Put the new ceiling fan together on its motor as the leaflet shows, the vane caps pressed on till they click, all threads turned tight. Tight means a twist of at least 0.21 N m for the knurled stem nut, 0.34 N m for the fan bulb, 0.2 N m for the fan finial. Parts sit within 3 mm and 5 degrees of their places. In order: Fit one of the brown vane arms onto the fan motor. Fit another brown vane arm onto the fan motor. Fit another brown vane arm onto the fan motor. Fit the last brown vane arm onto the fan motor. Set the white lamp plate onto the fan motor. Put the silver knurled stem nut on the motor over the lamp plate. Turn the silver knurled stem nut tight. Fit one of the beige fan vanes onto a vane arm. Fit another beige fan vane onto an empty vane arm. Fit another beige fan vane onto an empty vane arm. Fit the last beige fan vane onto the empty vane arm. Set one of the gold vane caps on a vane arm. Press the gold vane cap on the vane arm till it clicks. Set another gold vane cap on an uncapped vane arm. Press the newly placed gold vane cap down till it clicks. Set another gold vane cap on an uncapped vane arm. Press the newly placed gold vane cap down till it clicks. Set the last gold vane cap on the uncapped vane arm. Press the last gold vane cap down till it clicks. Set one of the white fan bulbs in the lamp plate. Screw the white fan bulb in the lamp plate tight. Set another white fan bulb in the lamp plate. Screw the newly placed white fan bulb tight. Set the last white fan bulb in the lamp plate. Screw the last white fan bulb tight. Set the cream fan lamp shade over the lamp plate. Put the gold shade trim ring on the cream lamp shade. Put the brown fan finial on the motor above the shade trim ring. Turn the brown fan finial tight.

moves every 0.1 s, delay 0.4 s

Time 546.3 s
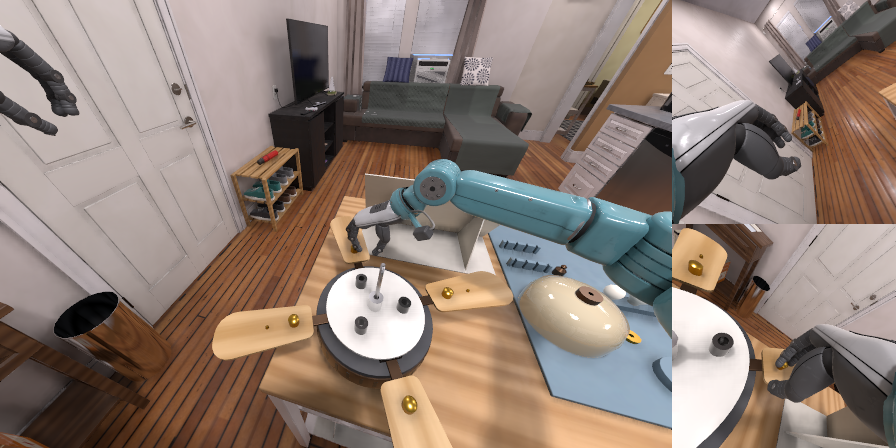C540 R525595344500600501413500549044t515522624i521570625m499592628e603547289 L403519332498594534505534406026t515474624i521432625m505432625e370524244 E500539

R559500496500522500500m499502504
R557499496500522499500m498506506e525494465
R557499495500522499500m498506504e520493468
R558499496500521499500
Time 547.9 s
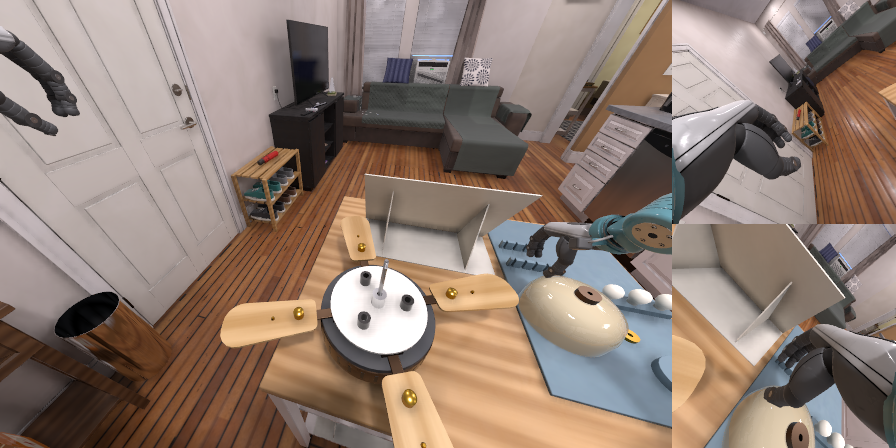C540 R620597337501600498520501598046t515517624i521577626m504577625e635544244 L403519332498594534505534406026t515474624i521432625m505432625e369524245 E500539

R557506496500522499500
R556506496500522499500e498500511
R555505496500521499500e496500513
R550505497501519499500e496501518
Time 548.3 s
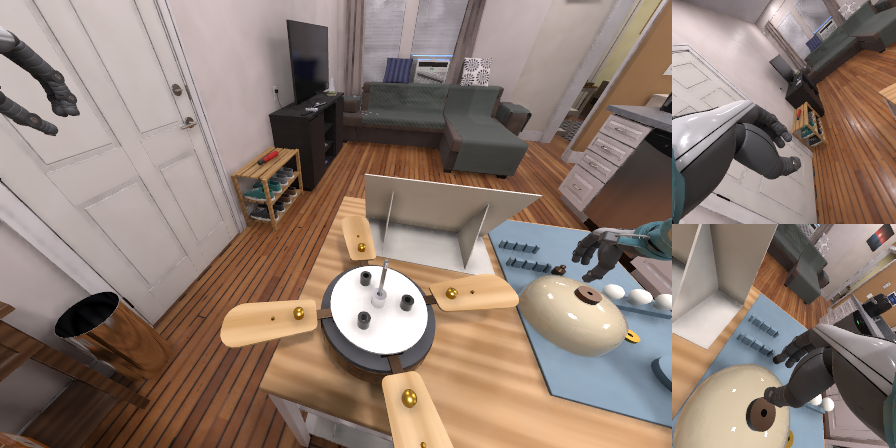C540 R648600335501600498553501585046t515517624i521577626m504577625e635544242 L403519332498594534505534406026t515474624i521432625m505432625e369524245 E500539

R541508497500516500500
R525512499500510499500
R510517499500504499500
R502512499
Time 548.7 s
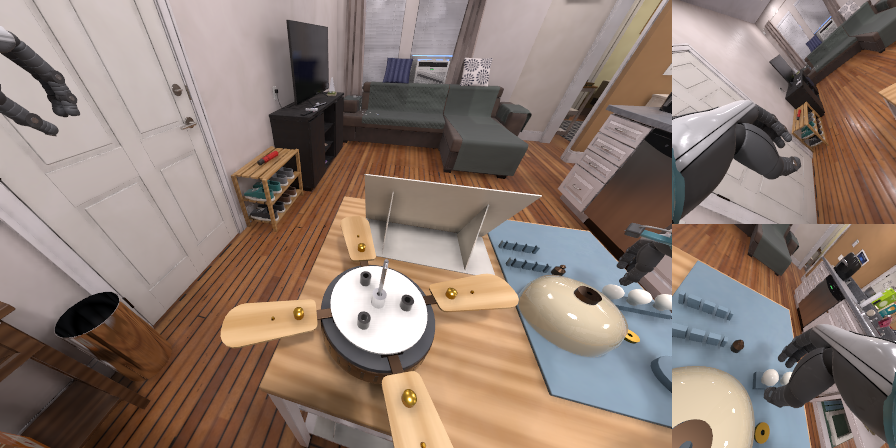C540 R671603333500600498576501564046t515517624i521577626m504577625e634544248 L403519332498594534505534406026t515474624i521432625m505432625e369524245 E500539

R500504500
hold
hold
hold
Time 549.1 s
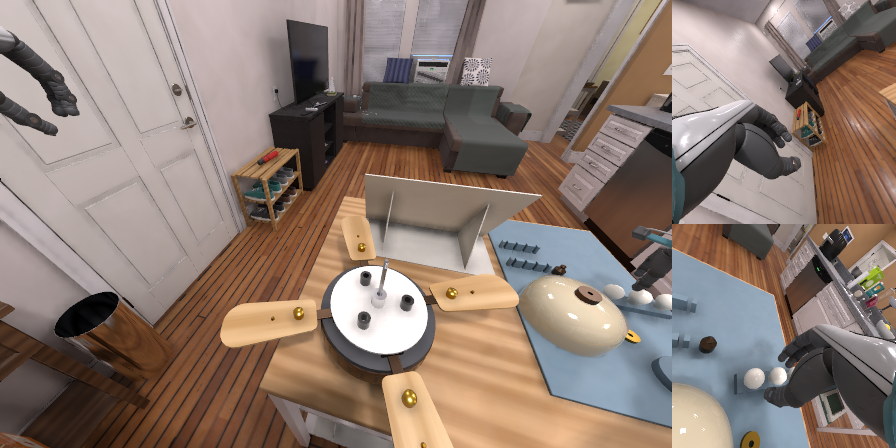C540 R678608332500600498582501557046t515517624i521577626m504577625e632546252 L403519332498594534505534406026t515474624i521432625m505432625e369524245 E500539

R498507504501500500500
R495514507
R494522507501500500500
R495526506
R498524503501500499500
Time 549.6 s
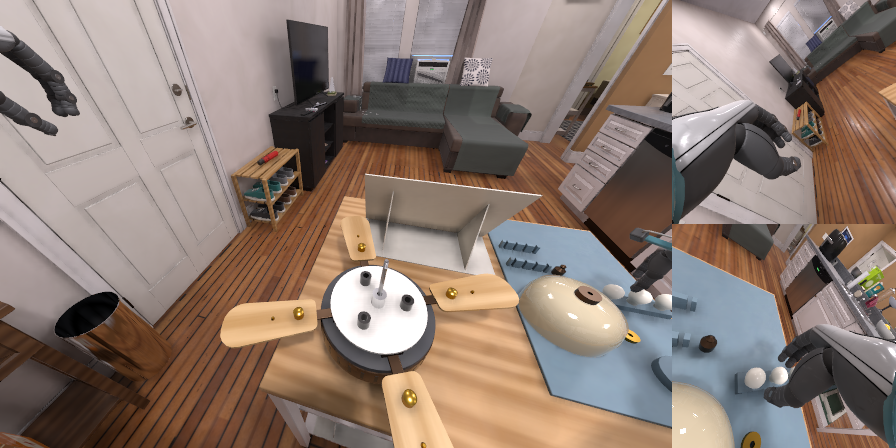C540 R678609333501600499582500557046t515517624i521577626m504577625e632546252 L403519332498594534505534406026t515474624i521432625m505432625e369524245 E500539

R499518502
R501510500
hold
hold
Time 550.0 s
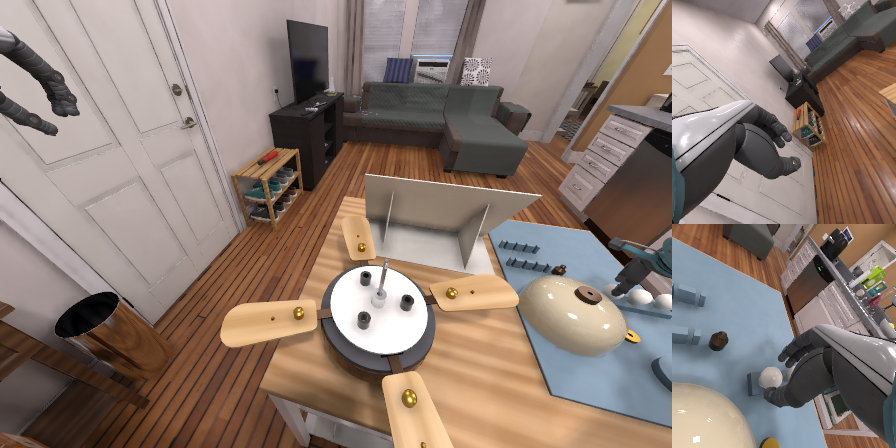C540 R676619336501600500582499557046t515517624i521577626m504577625e631550255 L403519332498594534505534406026t515474624i521432625m505432625e369524245 E500539

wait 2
Rt500505500i500494500m500495500
hold
Rt500505500i500494500m500495500
Rt500504500i500494500m500495500
Rt500504500i500494500m500495500
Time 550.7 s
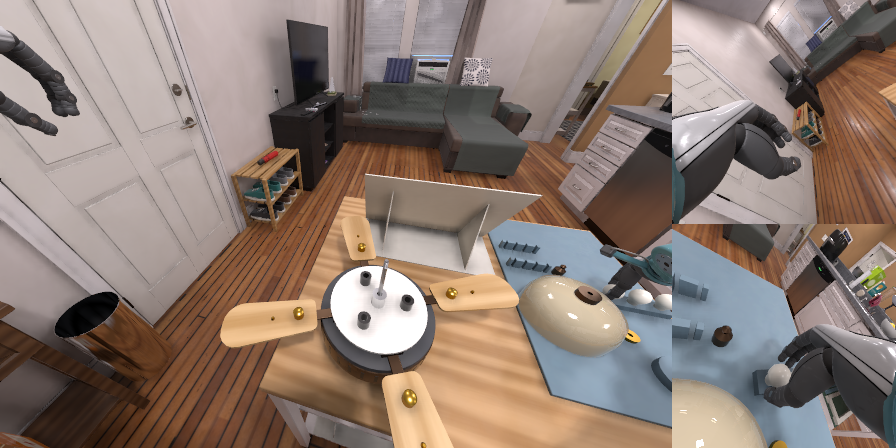C540 R676621336501600500582499557046t515517624i521577626m504577625e630551256 L403519332498594534505534406026t515474624i521432625m505432625e369524245 E500539

Rt500504500i500494500m500495500
Rt500499500i500499499m500495500
Rm500498500
Rt501506499i500495499
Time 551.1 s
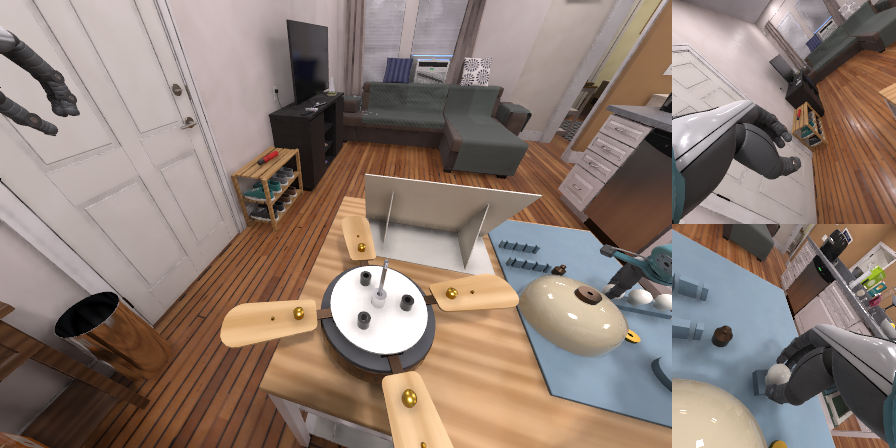C540 R676621336501600500582499557033t515522624i521569626m504571625e630551256 L403519332498594534505534406026t515474624i521432625m505432625e369524245 E500539

Rt501513498i500491499m500499499
hold
Ri499492498m501498499
Rm501497499
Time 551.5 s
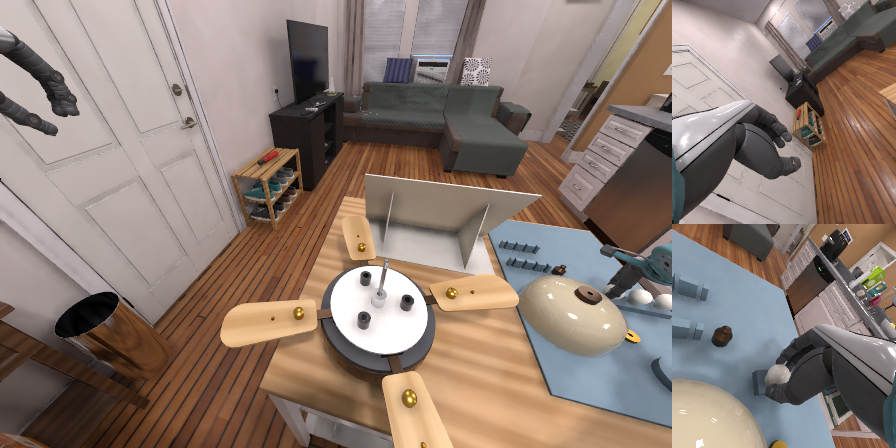C540 R676621336501600500582499557032t515521625i521567625m504567626e630551256 L403519332498594534505534406026t515474624i521432625m505432625e369524245 E500539

hold
Rm500497499
hold
hold
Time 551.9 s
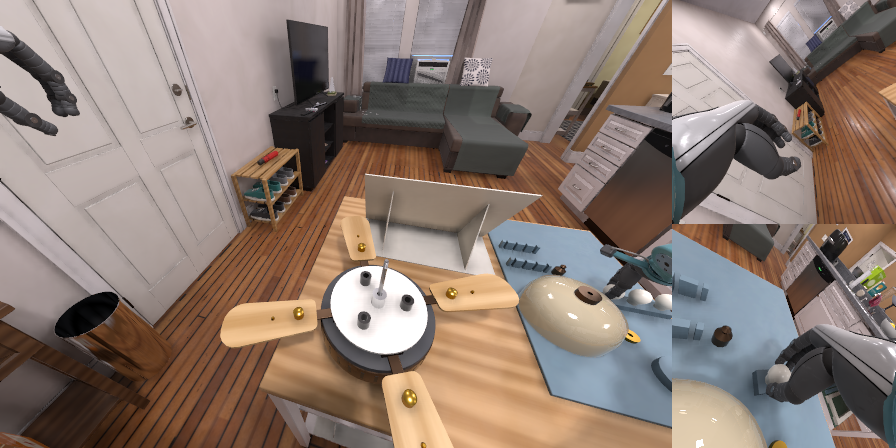C540 R676621336501600500582499557029t515523625i522566626m504568625e630551256 L403519332498594534505534406026t515474624i521432625m505432625e369524245 E500539

R500490500t501511498i500492498
R498480500500498500500
R492471500500492500500
R486467499501484500500
R479467499501476500500
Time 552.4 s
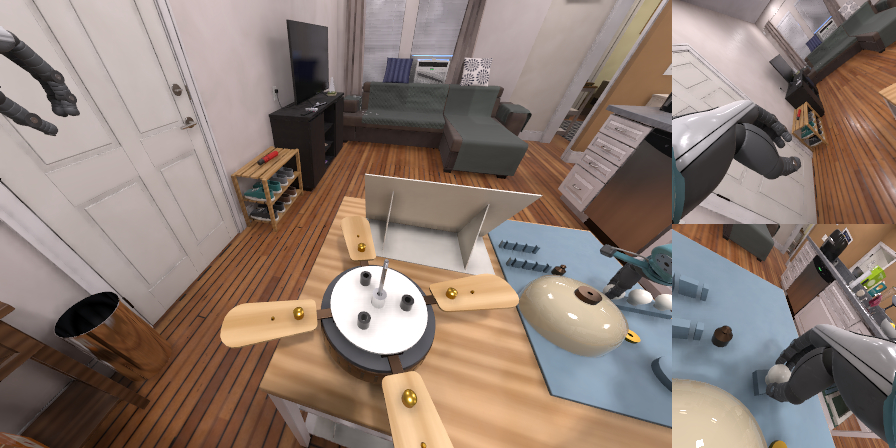C540 R676621336501600500582499557029t515523625i521566626m504567625e630551256 L403519332498594534505534406026t515474624i521432625m505432625e369524245 E500539

R474469499501471500500t501513497i499491497m500497499
R471471499501468500500t502515497i499490497m500496499
R471470500501467500500
R471470500501467500500
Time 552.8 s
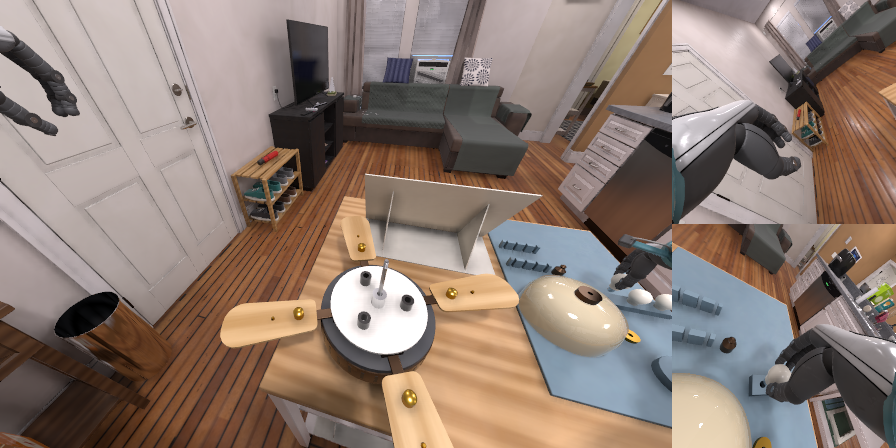C540 R670607336502600502568498574029t515523625i522566626m504567625e634546247 L403519332498594534505534406026t515474624i521432625m505432625e369524245 E500539

R471470500501468500500
R471470499501468501500
R471471500501467501500
R471471500501467501500
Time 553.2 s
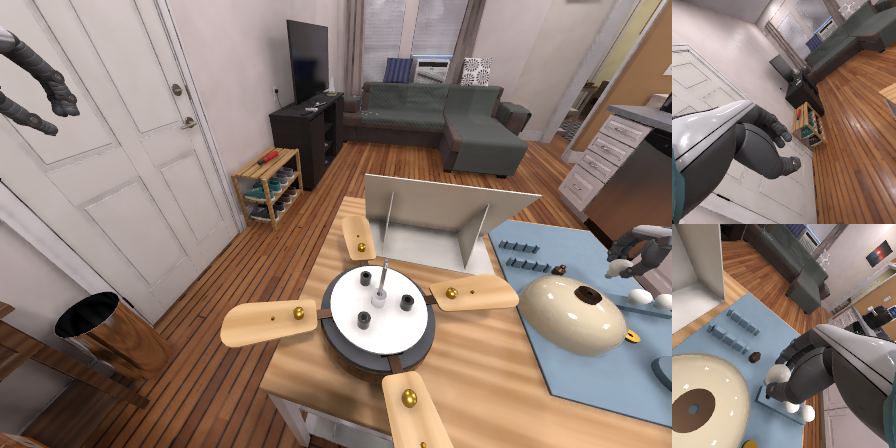C540 R658594335501600504526496596028t515523625i522566625m504567625e636543240 L403519332498594534505534406026t515474624i521432625m505432625e369524245 E500539

R470472500501467501500
R469476500501467501500
R466482500501467501500e496495519
R463492500501467500500
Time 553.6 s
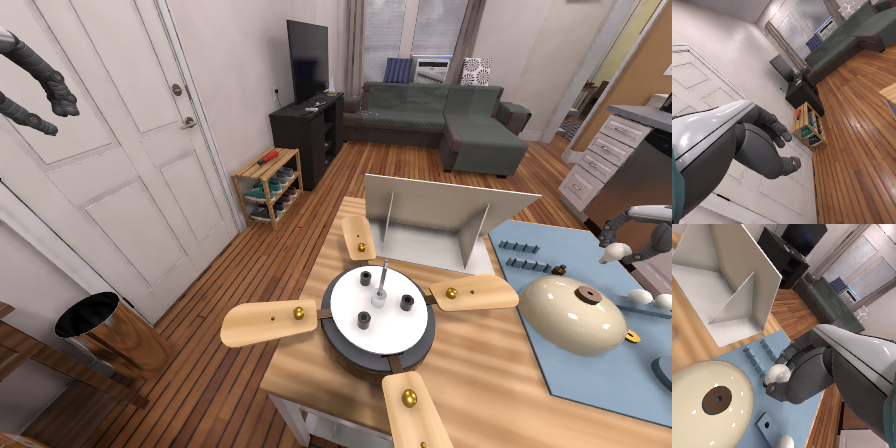C540 R647583335499600505485495599028t515523625i522566625m504567625e636542240 L403519332498594534505534406026t515474624i521432625m505432625e369524245 E500539

R462499500501467500500
R461506500500468501500
R460508500500468502500
R460508500500468501500
